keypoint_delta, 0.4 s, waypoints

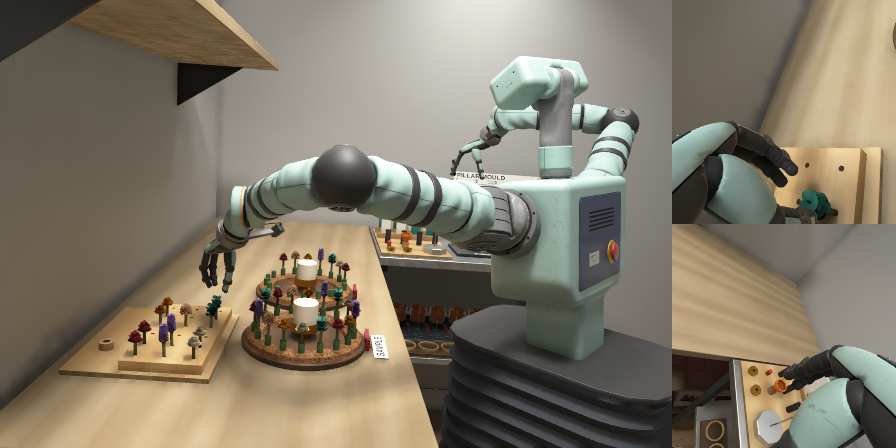R 405 144 1623, 0 100 0, -72 0 70, 81, tips 13 -10 103, 18 89 104, 3 90 105. L -215 351 1056, -1 100 1, 77 1 -64, 29, tips 13 -19 105, 20 -60 105, 5 -60 105. Base. Camera 454, 1 20 98, 100 -7 0

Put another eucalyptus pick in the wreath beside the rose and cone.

R500500501 L499535499504500497497500503t500500500i500500500 B500500500
